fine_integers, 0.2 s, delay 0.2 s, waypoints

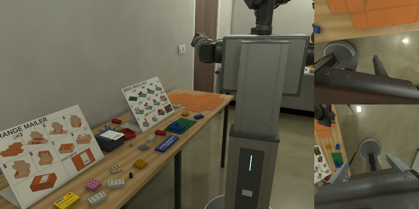R 316 5 486, 0 0 -100, 0 -100 0, 110. L 531 197 152, 3 4 -100, 86 -51 0, 40. Base. Camera -1218 44 633, 88 36 -32, 37 -93 -3
31648,491,48551,-31409,19,-4,11000,53127,19668,15192,-27065,-15496,-747,4000,0,0,0

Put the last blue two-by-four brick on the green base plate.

31724,638,48529,-31417,17,-2,11000,53236,19620,15122,-27068,-15505,-702,4000,522,22,927
